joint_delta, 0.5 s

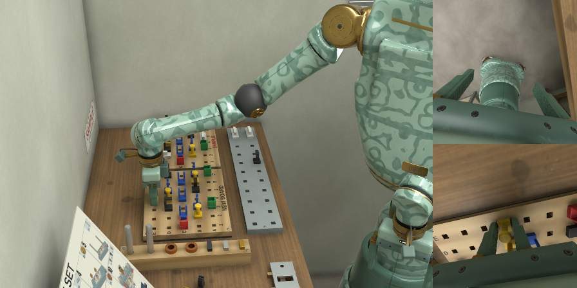R joints 20 39 22 49 59 -101 45, 339 -638 835, -1 1 -100, -81 -59 0, 27. L joints 15 -3 -36 102 66 -150 99, 346 43 899, 0 0 -100, 0 -100 0, 110. Torso joints 439. Base. Camera 1315 165 1774, -73 -45 -52, -52 85 0

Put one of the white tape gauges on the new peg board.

R472502544613556369587507 L500500500499500501500500 B500500500
